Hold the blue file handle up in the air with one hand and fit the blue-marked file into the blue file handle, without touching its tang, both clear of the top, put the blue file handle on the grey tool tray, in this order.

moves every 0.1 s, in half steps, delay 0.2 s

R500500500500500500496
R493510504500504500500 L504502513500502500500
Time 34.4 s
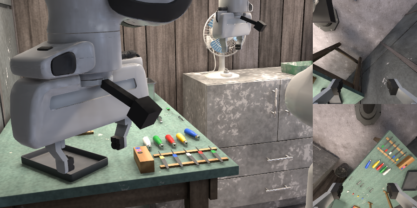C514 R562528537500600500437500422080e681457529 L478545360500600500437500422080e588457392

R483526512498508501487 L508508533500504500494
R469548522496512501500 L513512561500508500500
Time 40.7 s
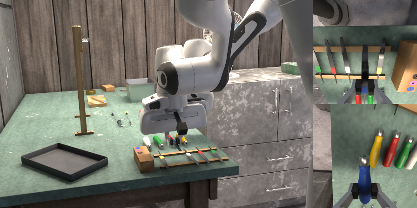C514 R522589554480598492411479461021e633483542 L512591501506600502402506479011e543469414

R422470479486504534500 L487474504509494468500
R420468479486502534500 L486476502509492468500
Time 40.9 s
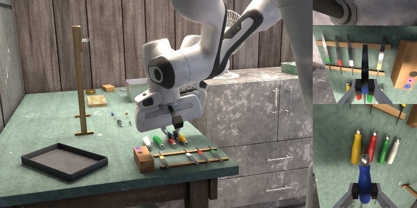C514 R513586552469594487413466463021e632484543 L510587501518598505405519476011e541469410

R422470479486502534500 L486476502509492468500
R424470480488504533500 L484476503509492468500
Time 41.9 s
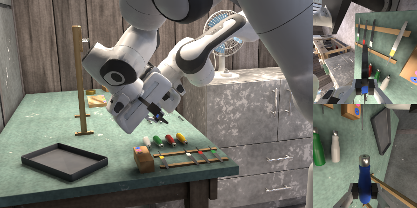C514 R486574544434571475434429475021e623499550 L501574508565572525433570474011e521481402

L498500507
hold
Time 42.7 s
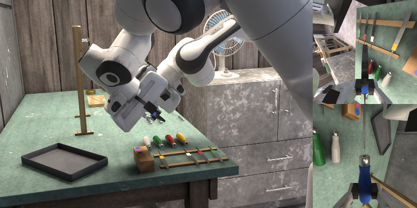C514 R486574544434571475434430475021e623499550 L500574512566571525434571475011e518485404

L496502506
L496502508
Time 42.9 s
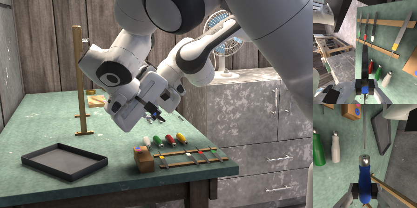C514 R486574544434571475434430475021e623499550 L500574512566571526434571475011e518485404

L496502508502500499500
L498500507
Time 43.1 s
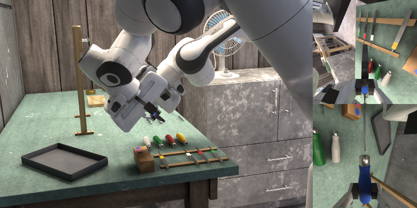C514 R486574544434571475434430475021e623499550 L499574513565571526434571475011e518485404

L499500509
L497500511
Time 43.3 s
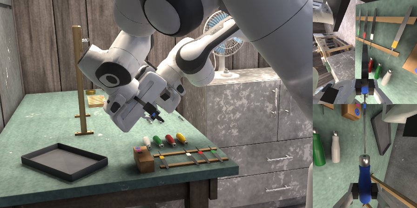C514 R486574544434571475434430475021e623499550 L499575513566570527434571475011e518486405

L495500512
L495500510
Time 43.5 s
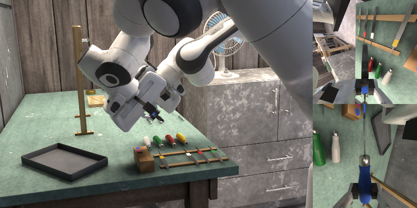C514 R486574544434571475434430475021e623499550 L499574515566570527434571475011e517487405

L496498508
hold
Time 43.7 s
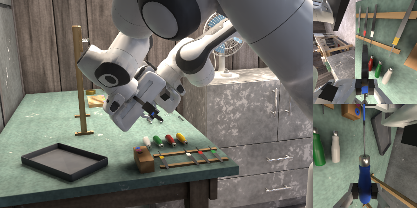C514 R486574544434571475434430475021e623499550 L498574516566570527434571475011e517487406

hold
hold
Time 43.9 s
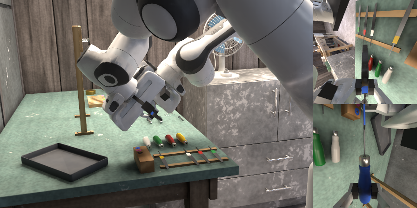C514 R486574544434571475434429475021e623499550 L498574516566570527434571475011e517488407

L499500504
L497500509
L494500514
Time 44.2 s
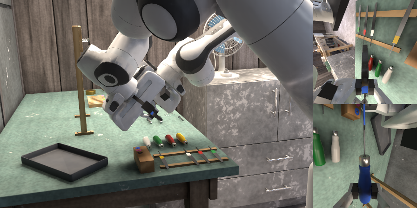C514 R486574544434571475434429475021e623499550 L498574516566570527434571475011e517488407

L493500517
L492498520
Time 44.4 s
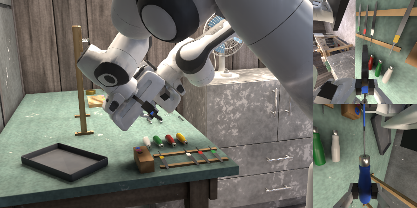C514 R486574545434571475434429475021e623499550 L498574517566570527434571475011e516489407

R500500494500498500500 L493500517
R501500489 L492500520
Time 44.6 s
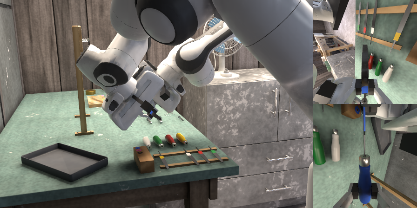C514 R486574545434571475434429475021e623499550 L497574519566570527434571475011e516490408

L492500520
L490498522
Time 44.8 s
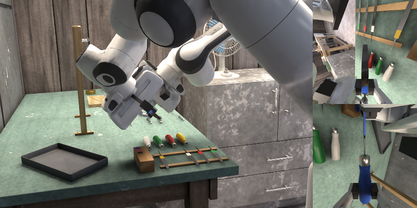C514 R486574546434571476434429475021e623499551 L497574520566570526434571476011e515491409

L491496524
L492496521
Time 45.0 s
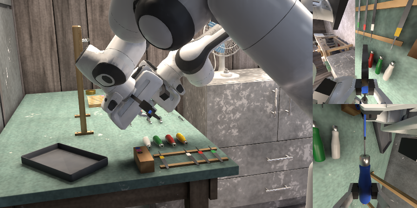C514 R485574547433571477434429475021e623499551 L496575521566570526434571476011e515492411

L493498517
hold
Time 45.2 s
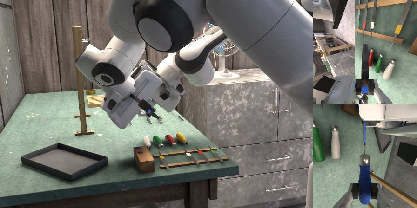C514 R486574547433571477434429475021e623499551 L495575523566570526434571475011e515493412

hold
hold
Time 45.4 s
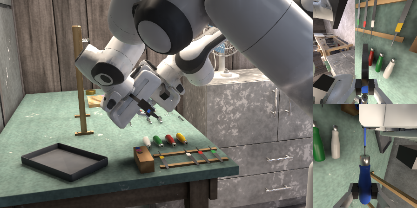C514 R486574547433571476434429475021e623499551 L495575524566570526434571476011e514494413

L497496503
L501496496
L503496491
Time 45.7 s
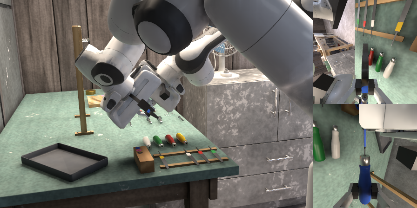C514 R486574547433571476434429475021e623499551 L495575524566570526434571476011e514494413

L505498488
L505498488
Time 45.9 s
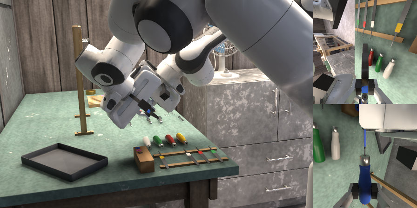C514 R486574546434571476434429475021e623499551 L495575523566570526434571475011e515493412

L505498490
hold
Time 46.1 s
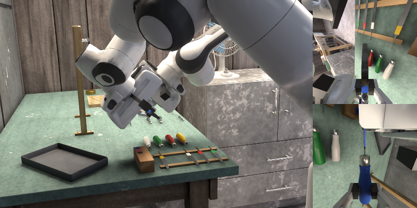C514 R486574544434571475434429474021e624499550 L496575522566570527434571475011e515492411

L503500497
hold
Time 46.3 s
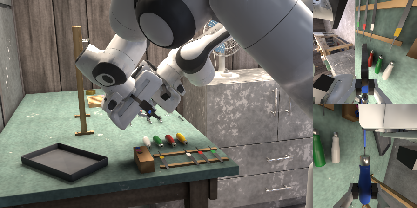C514 R486574543434571474434429474021e624499550 L496574521565571527434571475011e516491410

hold
L501500502
R498502507500502500518 L500500506
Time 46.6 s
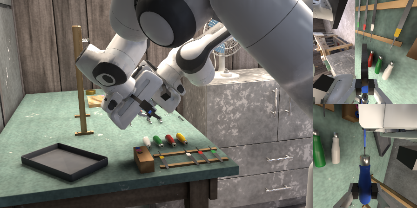C514 R486574543434571474434429474021e624499550 L496574521565571527434571475011e516491410

hold
hold
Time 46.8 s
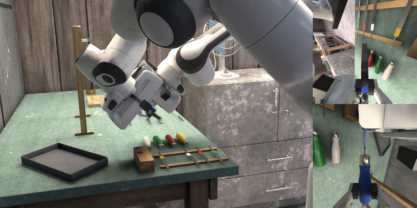C514 R486574544434571474434429474021e624499550 L496574521565571527434571475011e516491410

hold
hold
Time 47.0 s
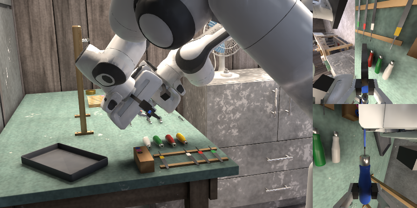C514 R486574544434571474434430474029e624499551 L496575521566570527434571475011e515491410

hold
R503498501
R512488505
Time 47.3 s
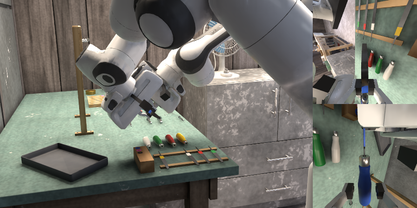C514 R486574544434571474434429475039e623499550 L496574521566570527434571475011e515491410

R521476508 L497500499
R533460512 L483500493498496507500
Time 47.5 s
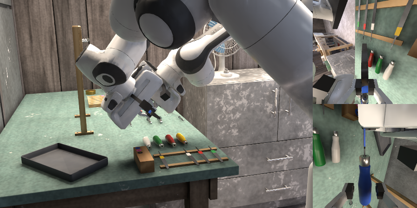C514 R486574544434571475434429475039e624499550 L496574521566570527434571475011e515491410

R545452517 L464502486495490512500
R550446520 L445502478491486518500
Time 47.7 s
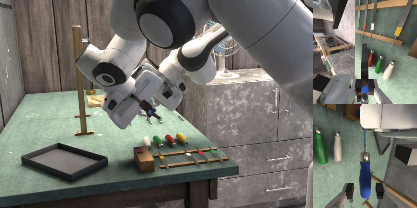C514 R488572545434571475434429475039e626496551 L496574521566570527434571475011e515491410

R548450518 L430506470488482523500e510484491
R538458515 L423504468489480525500
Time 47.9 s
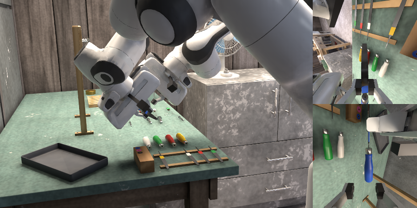C514 R493566547434571475434429475039e630490553 L492575520561574528432567472011e516490410

R526470510 L423504468488480527500
R514488504 L423504470485482526500
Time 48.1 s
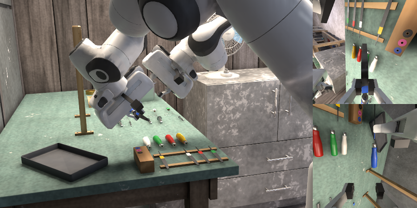C514 R499561549434570475434429475039e636484553 L484575517553580528429560464011e517488409

R505496503 L423504468485482524500
L422506466485480524500
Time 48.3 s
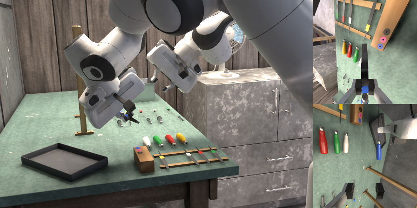C514 R502557550434571475434429475039e639481554 L476576513543586528426551456011e519486408

L422504466485480524500
L424504467482480523500
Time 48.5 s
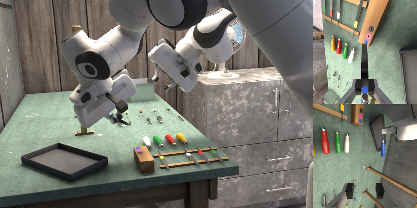C514 R502557550434571475434429475039e639480554 L467576509533591526426542448011e520485409

L423508468480480523500
L424514467479482521500
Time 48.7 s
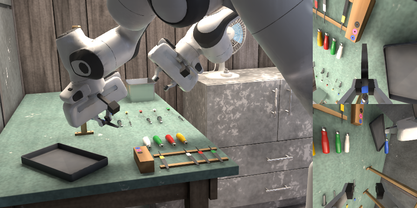C514 R502557550434571475434429475039e640480554 L458577506523595523427532440011e521485410

L424522467481482521500
L430542470481482519500
